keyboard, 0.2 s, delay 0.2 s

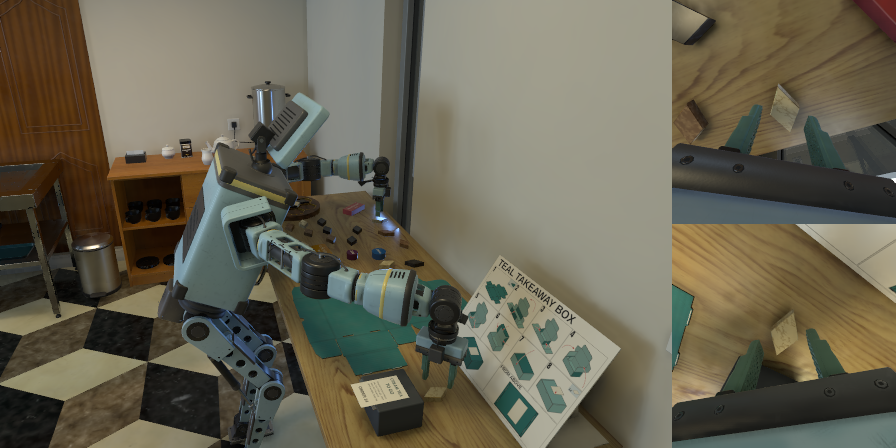R 249 825 957, 0 100 0, 87 0 -50, 52. L 193 828 2040, -1 100 0, 27 0 96, 52. Base. Camera 880, 0 40 92, 100 0 0

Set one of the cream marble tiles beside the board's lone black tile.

L> d2 f14 w1 e1
